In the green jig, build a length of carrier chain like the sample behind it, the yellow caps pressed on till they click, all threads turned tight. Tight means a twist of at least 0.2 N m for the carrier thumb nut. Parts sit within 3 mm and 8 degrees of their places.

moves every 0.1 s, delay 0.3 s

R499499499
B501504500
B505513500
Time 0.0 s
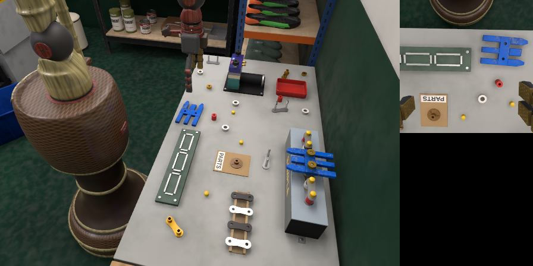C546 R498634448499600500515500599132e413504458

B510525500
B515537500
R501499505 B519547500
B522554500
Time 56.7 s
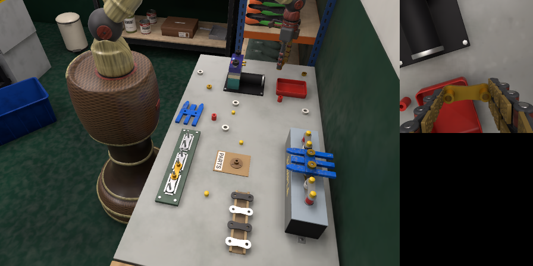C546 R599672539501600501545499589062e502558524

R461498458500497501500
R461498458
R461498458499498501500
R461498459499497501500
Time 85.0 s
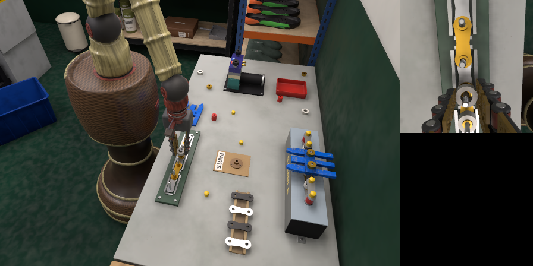C546 R486688416501600500402501521028e448533463

R499509502
hold
hold
hold
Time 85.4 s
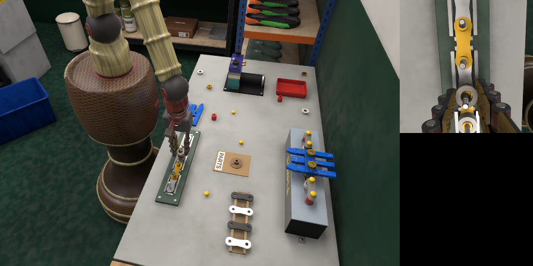C546 R486689416501600500402501521029e449533462

hold
hold
hold
R500499501
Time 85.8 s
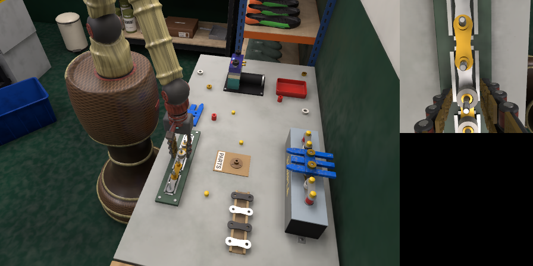C546 R486691416500600500402501521040e449534462

hold
hold
R499489501
R499480502500500500508
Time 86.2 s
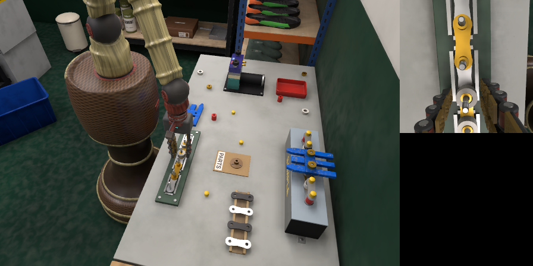C546 R486691416500600500402500521040e449534462

R500473508
R501473517
R504479532
R505487546
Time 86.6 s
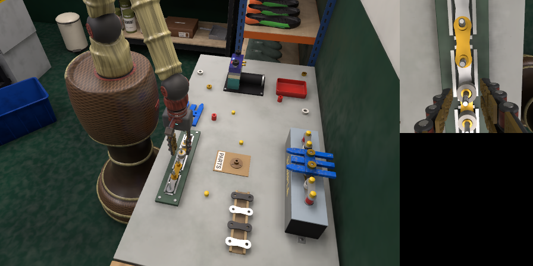C546 R486686417500600500402501521040e448532464

R506493554
R506497556
R506499556501500500500
R506499556
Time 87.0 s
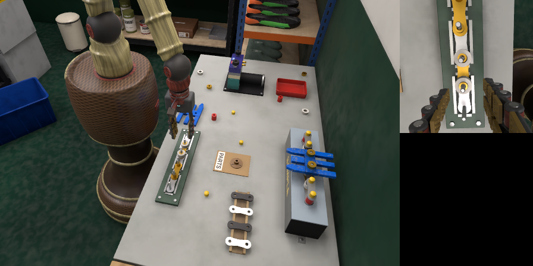C546 R488679432500600499402500521048e444525475

R507499556
R506499557
R506499557
R506499557
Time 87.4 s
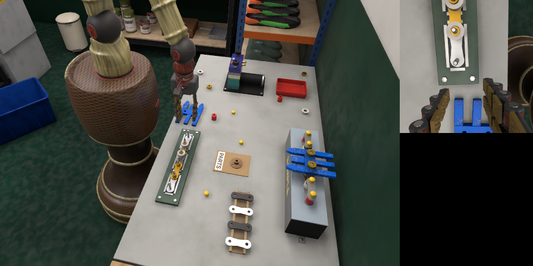C546 R491678455500600499402500521048e443521487

R507499556
R507499556
R506499556
R506499556
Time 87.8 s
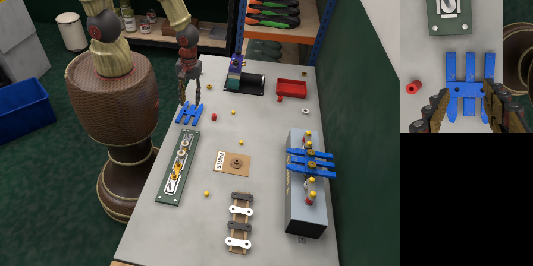C546 R493678479500600498402500521048e443520498

R506499556
R507499556
R507499556
R507499556
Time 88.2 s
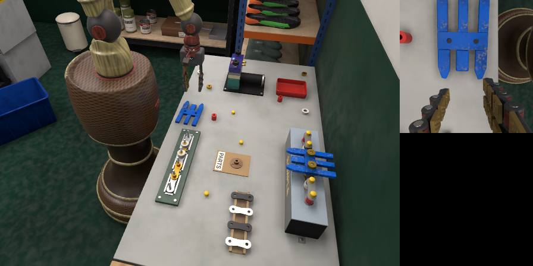C546 R496678503500600498402500521048e443519507

R506500556
R506503555
R506508555
R506512553
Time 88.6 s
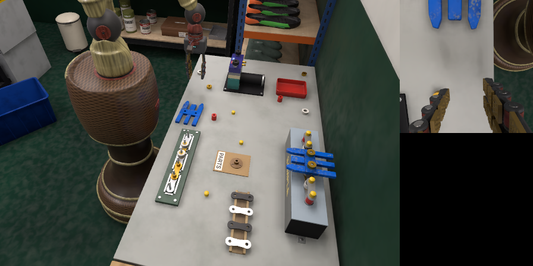C546 R499679527500600498402501521048e445520516

R506514549
R505515543
R503511531
R502507519502500500500
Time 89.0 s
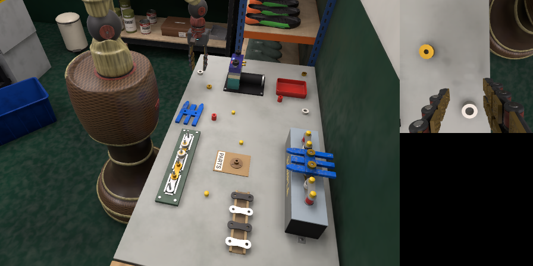C546 R501683550500600498402500521048e451523527

R501502508
R499500502
hold
hold
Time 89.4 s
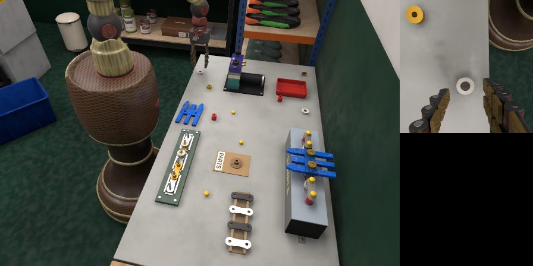C546 R503688562500600499402500521048e456528536

hold
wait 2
R499498498
hold
hold
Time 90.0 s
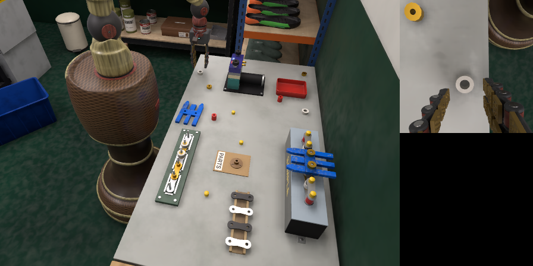C546 R503688562500600500402500521048e456528536

hold
R500504498
R500510496
R499516496
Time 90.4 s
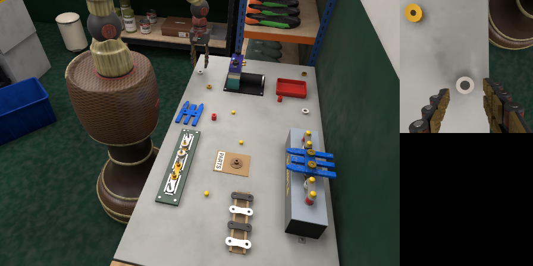C546 R503688562500600500402500521048e456528536

R499518498
R499515499
R499509499
R499503499
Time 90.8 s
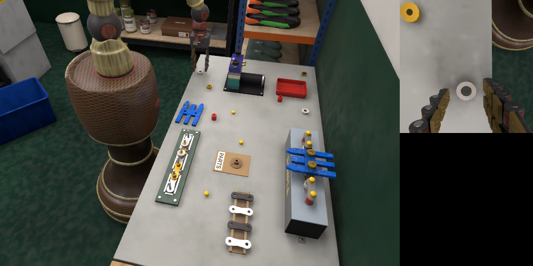C546 R503693561500600500402500521048e459531537

hold
hold
R499498499500500500460
R499498499500500500460
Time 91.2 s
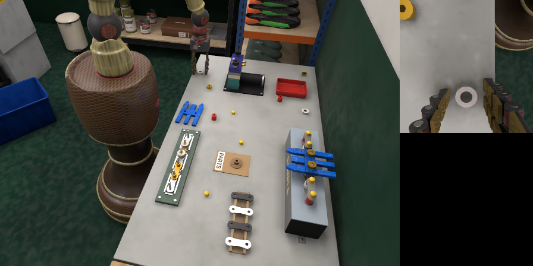C546 R503697561500600500402500521048e462534539

R499498500500500500460
hold
R499499499500500499460
R499499499501500499462
hold
R499498499500500500500
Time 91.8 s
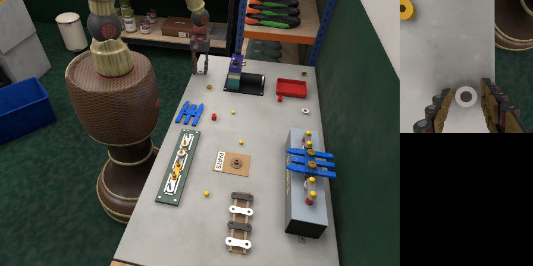C546 R503697561500600499402500521038e462534539

hold
hold
hold
hold
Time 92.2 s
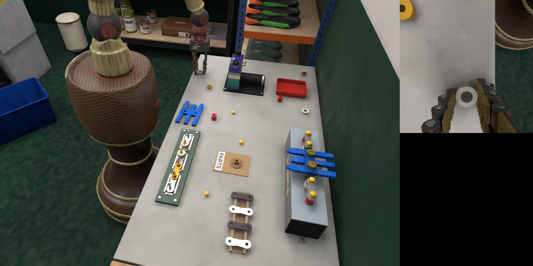C546 R503697561500600500402500521028e462534538

R499490499
R499480498
R498470490
R496466479
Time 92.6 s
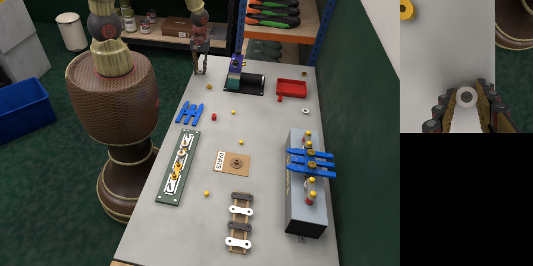C546 R503697561500600500402500521027e462534538

R495467466
R493474455
R493481449
R493487447
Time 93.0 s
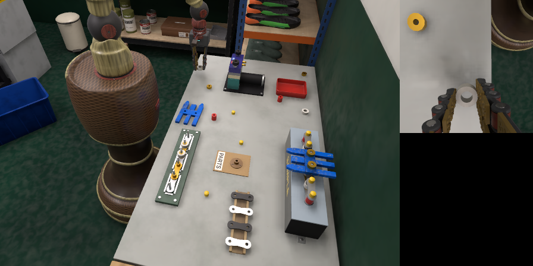C546 R503686557501600500402501521027e454526532

R493492446
R492496445
R492498445
R492499445
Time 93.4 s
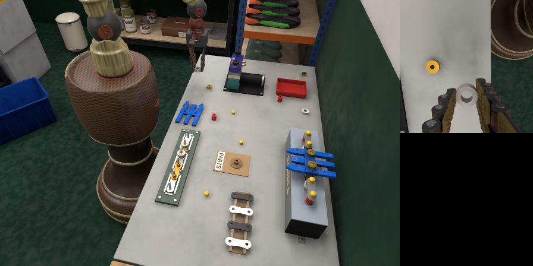C546 R500678536500600501402500521027e446520520

R492498444
R492498444
R492498444
R492499445
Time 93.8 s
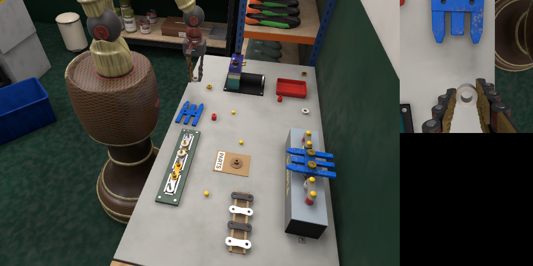C546 R497677514500600502402500521027e442518511

R492499445
R492498444
R492498444
R492499445
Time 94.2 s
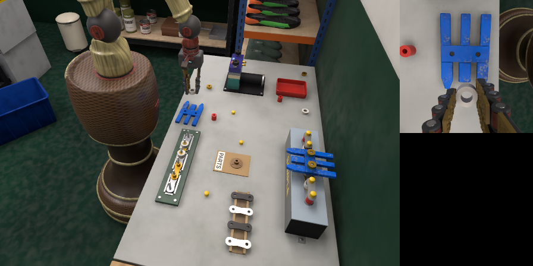C546 R495677490501600502402500521027e441518503

R492499445498500501500
R492498445
R493498444
R492498445
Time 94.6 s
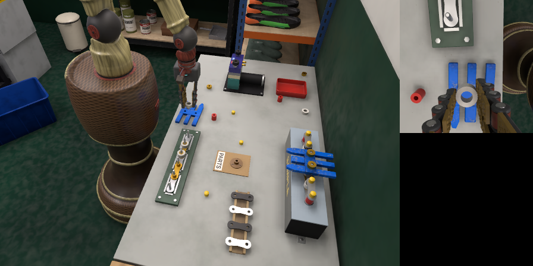C546 R492676467501600502402500521027e441519494

R492498445
R492498445
R492499446
R493498446
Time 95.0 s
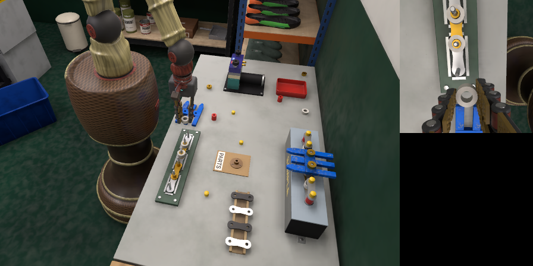C546 R489676444500600501402500521027e442521483

R493498449
R493499453
R495503465
R496507477
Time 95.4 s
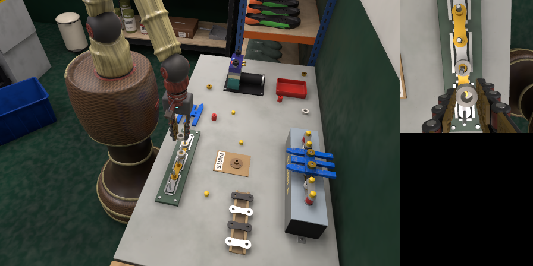C546 R486675421500600501402500521027e443525471

R498515490
R499519498
R499519502
R500514501
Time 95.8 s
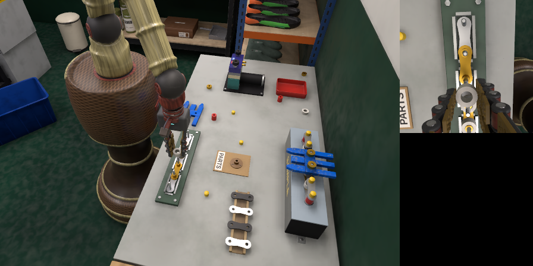C546 R484677405500600501402500521027e444529462

R499507501
hold
hold
hold
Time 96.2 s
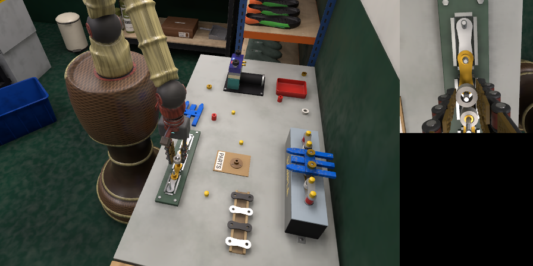C546 R484685404500600500402500521027e447534458

hold
hold
R500498501
R500498502
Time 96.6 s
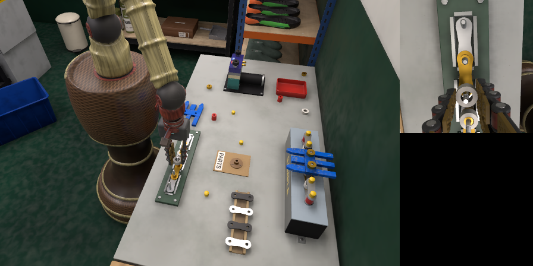C546 R484686404500600500402500521027e447534458

hold
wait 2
R499501501
R500503502
R500505502
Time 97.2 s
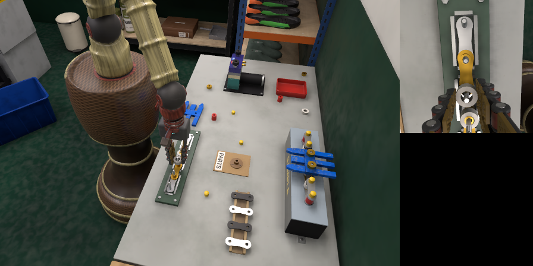C546 R484686405500600500402500521027e447534458

R500504501
R499502501
hold
hold
